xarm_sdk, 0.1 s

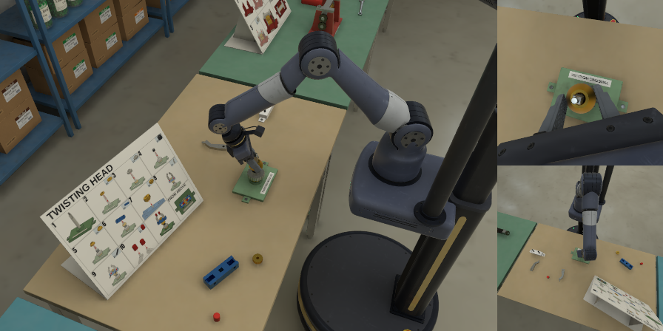R 481 121 95, -42 -23 -88, -48 88 0, 46. Base. Camera 152 1077 1152, 24 -64 -73, -94 -35 0
arm.set_servo_cartesian([481.3, 121.4, 95.3, 179.9, -28.3, -151.2])
arm.set_gripper_position(353)
base.move(0.0, 0.0, 0.0)

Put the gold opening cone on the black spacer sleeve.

arm.set_servo_cartesian([481.2, 121.6, 94.8, 179.4, -28.3, -151.0])
arm.set_gripper_position(430)
base.move(0.0, 0.2, 0.0)
